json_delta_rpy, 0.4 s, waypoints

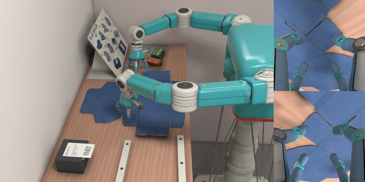R 581 -208 962, 1 25 -97, 0 97 25, 60, tips 0 -37 123, 37 0 123, 0 37 123, -37 0 123. L 583 133 963, 0 -25 -97, 0 97 -25, 60, tips 0 36 123, 37 0 123, 0 -37 123, -37 0 123. Base. Camera 411 1330 1928, 9 -81 -58, -100 -8 -4

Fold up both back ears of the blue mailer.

{"right": {"position": {"x": 3.8, "y": 3.6, "z": -51.9}, "rotation": {"roll": 0.0, "pitch": 0.1, "yaw": 0.0}, "thumb": {"thumb_x": 0.0, "thumb_y": 0.0, "thumb_z": 0.1}, "index": {"index_x": -0.1, "index_y": 0.0, "index_z": 0.1}, "middle": {"middle_x": 0.0, "middle_y": -0.1, "middle_z": 0.2}, "ring": {"ring_x": 0.1, "ring_y": 0.0, "ring_z": 0.1}}, "left": {"position": {"x": 3.6, "y": 6.5, "z": -51.3}, "rotation": {"roll": 0.1, "pitch": 0.2, "yaw": 0.0}, "thumb": {"thumb_x": 0.0, "thumb_y": -0.5, "thumb_z": 0.0}, "index": {"index_x": 0.2, "index_y": 0.0, "index_z": -0.7}, "middle": {"middle_x": 0.0, "middle_y": -0.2, "middle_z": -0.7}, "ring": {"ring_x": -0.2, "ring_y": 0.0, "ring_z": -0.7}}}
